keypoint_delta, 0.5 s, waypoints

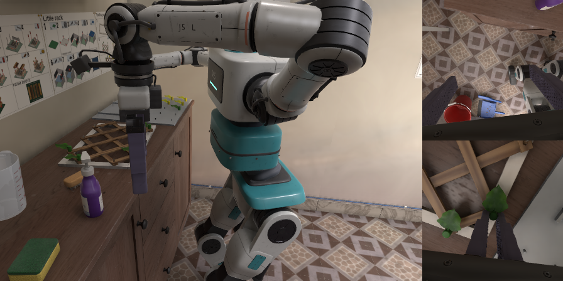R -301 493 1255, -1 100 0, -23 0 97, 13. L -127 292 498, 0 100 0, -20 0 98, 128. Base. Camera 529, 2 42 91, 100 -4 0

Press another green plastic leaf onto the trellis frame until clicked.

R498491500502499513508499487 L499500501500499499500499499 B500500500
